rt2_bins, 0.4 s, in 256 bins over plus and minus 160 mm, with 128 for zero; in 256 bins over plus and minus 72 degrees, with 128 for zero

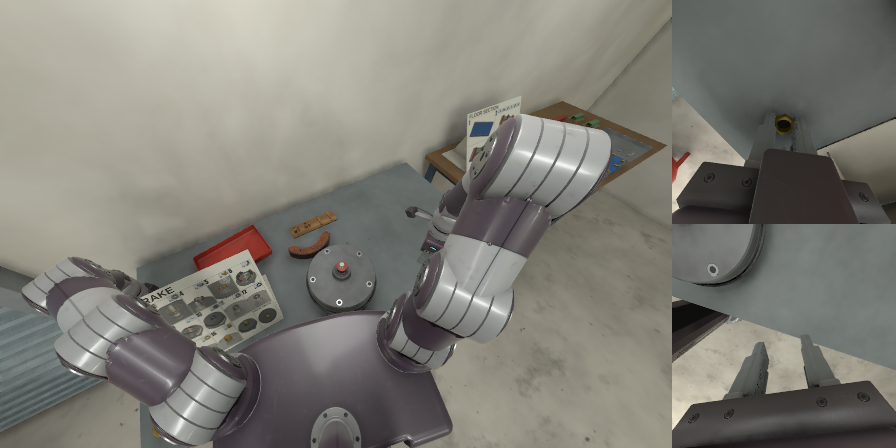R 262 -360 245, 0 0 -100, 71 -71 0, 42. L 396 533 15, 0 0 -100, -43 -90 0, 23. Base. Camera 13 -17 844, 57 -15 -81, -25 -97 0

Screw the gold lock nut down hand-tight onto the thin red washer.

0 128 128 128 128 128 128 141 128 128 155 128 128 128 230 128 128 128
